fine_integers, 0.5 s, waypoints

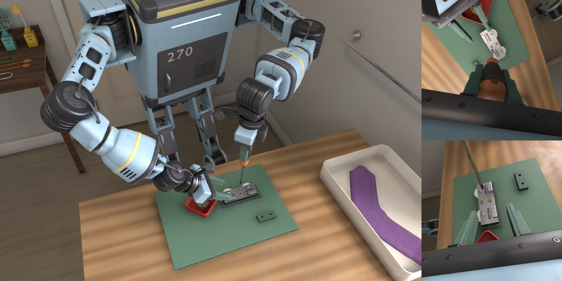R 485 -116 100, 15 75 -65, 98 -20 0, 50. L 494 -49 243, -3 -2 -100, -58 82 0, 31. Base. Camera 993 -450 942, -61 35 -72, 51 86 -1
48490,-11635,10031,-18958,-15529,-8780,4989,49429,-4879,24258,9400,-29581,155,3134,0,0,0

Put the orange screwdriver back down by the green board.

44580,-10423,19858,-20640,-13916,-9568,4988,47231,-2163,22579,12297,-24412,3133,21,0,-8,-2
